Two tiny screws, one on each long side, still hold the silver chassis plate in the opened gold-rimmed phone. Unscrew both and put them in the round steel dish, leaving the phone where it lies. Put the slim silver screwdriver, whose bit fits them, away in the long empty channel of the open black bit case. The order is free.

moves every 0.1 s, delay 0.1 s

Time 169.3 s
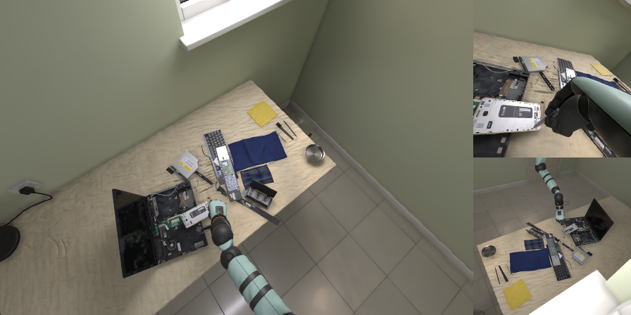C567 R470724275474596496497503600000t515539623i521553625m505551624r488543555l472540551e535644190

R501503497505481503500
R501503497506476503500
R502503497506474503500
R501503497507473504500
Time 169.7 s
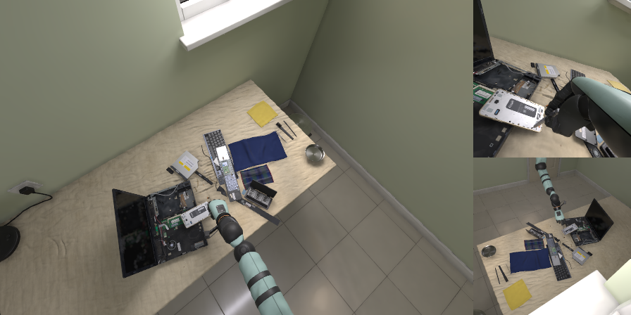C567 R470725275472596495467495594000t515538623i521553625m505551624r488543555l472540551e535643187

R500503497507473504500
R500503497506473504500
R501503498506473504500
R501503498507474504500
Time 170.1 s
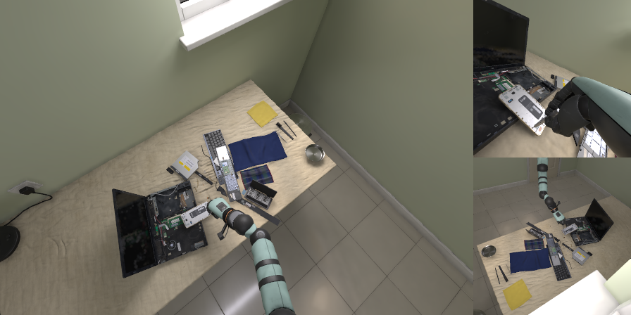C567 R471725275469595494433483573000t515538623i521553625m505551624r488543555l472540551e530644193

R501503498507474504500
R500503498507473503500
R500503498507473502500
R498502496508474501500
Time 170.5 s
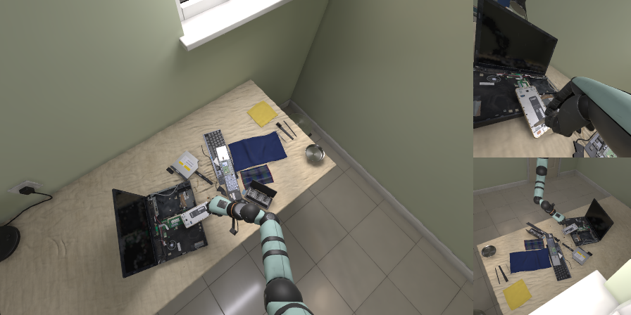C567 R471725275467594493412473539000t514538623i521553625m505551624r488543555l472540551e530643210

R498502495509474500500
R497501494510474500500
R498502494511474499500
R498502494511474499500t502511497i499490496m500498499
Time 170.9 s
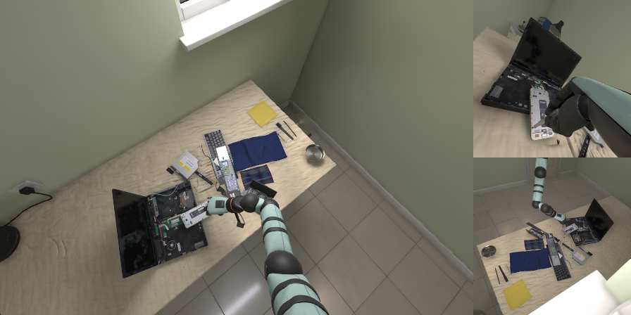C567 R471725274469595495405469504000t514538623i521553625m505551624r488543555l472540551e531638228

R497501494511475498500t501513495i499489495
R497501493512476497500t501515495i499488495m500498499
R498502493510479498500
R499502496507484498500
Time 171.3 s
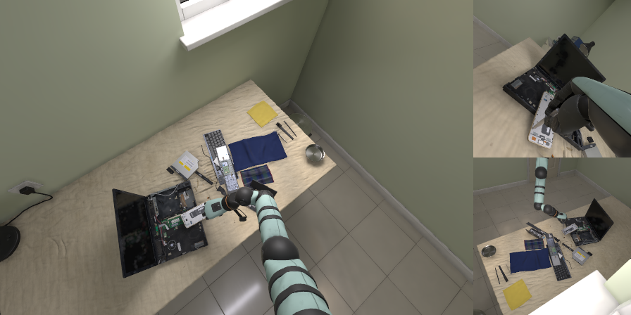C567 R470725271473596502412476460000t515538624i521553625m505550624r488543555l472540551e529634237

R499501498503491499500
hold
hold
hold
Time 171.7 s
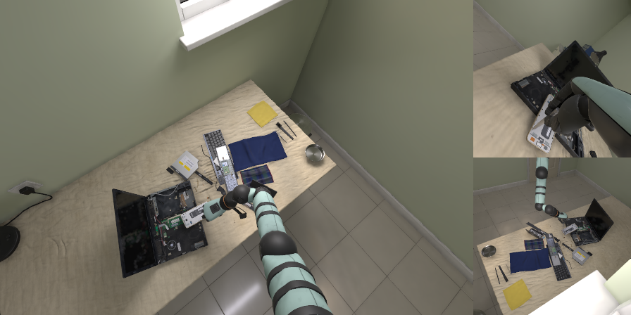C567 R470725271474596503417479449000t515539624i521554625m505551624r488543555l472540551e527633240

hold
R500500500
R500499501
R499498501
